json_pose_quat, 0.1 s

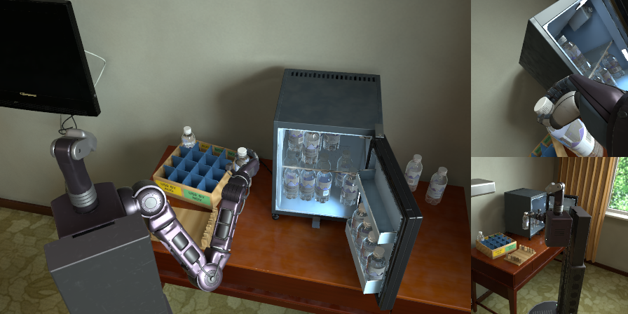R 235 -545 339, 99 -10 -8, -10 -99 0, 24, tips 13 17 105, 20 55 105, 6 53 105, -8 36 47, -18 35 43. Base. Camera -906 -26 1425, 69 -30 -66, -42 -91 -3
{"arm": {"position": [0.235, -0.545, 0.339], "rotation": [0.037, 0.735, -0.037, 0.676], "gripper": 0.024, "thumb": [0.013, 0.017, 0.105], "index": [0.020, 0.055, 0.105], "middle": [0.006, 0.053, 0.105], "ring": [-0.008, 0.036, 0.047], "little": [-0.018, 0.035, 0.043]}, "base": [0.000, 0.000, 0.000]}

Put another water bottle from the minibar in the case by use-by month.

{"arm": {"position": [0.292, -0.540, 0.329], "rotation": [0.020, 0.733, -0.014, 0.680], "gripper": 0.009, "thumb": [0.017, 0.039, 0.098], "index": [0.019, 0.045, 0.103], "middle": [0.005, 0.044, 0.101], "ring": [-0.009, 0.036, 0.047]}}
